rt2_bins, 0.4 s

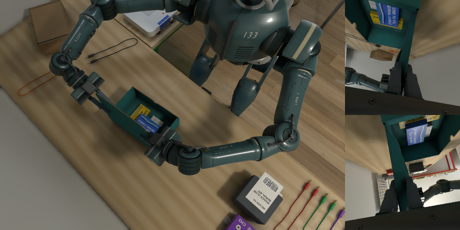R 552 -225 950, 6 85 -52, -100 6 -1, 15. L 563 -62 948, -6 -84 -54, 100 -7 0, 7. Base. Camera 701 158 1725, -30 -22 -93, -55 83 -2

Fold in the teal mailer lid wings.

0 130 129 129 128 128 128 255 128 128 128 128 128 128 255 128 128 128
